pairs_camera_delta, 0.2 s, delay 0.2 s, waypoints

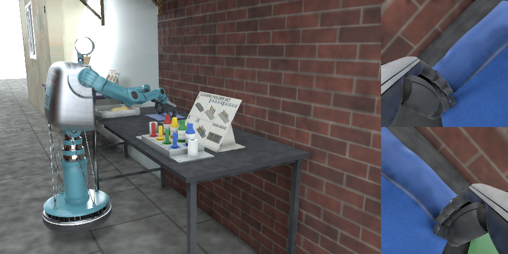R -147 -76 2662, 1 97 23, 86 -12 50, 2, tips 16 40 123, 21 57 125, 5 57 124. L -249 -112 2828, 1 97 23, -85 12 -51, 0, tips 17 -42 122, 22 -58 124, 5 -55 123. Base. Camera 532, 0 -98 -22

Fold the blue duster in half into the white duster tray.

R: position x=+0 y=-29 z=-8 rotation rx=-0.2 ry=-0.3 rz=+0.2 grip=-2 thumb thumb_x=+2 thumb_y=+20 thumb_z=-9 index index_x=-1 index_y=-15 index_z=-6 middle middle_x=+0 middle_y=-6 middle_z=-3 | L: position x=-1 y=-29 z=-8 rotation rx=-0.1 ry=-0.1 rz=+0.7 thumb thumb_x=+1 thumb_y=-18 thumb_z=-8 index index_x=-1 index_y=+15 index_z=-6 middle middle_x=+0 middle_y=+4 middle_z=-2 | base forward=+0 left=+0 turn_left=+0.0
